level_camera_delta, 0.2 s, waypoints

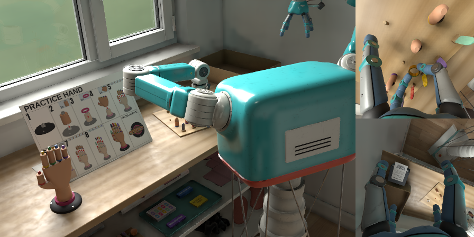R 468 469 1643, 0 100 0, -94 0 -35, 126, tips 0 -73 123, 72 0 123, 0 72 123, -72 0 123. L 45 766 1483, -1 100 1, 95 0 32, 19, tips 0 15 123, 89 0 115, 0 -17 123, -88 0 115. Base. Camera 797, -3 46 89, 100 7 0

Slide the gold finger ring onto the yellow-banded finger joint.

R500500500500500500500 L500487500500500500485t500494497i496500503m500509496r506500504 B500500500
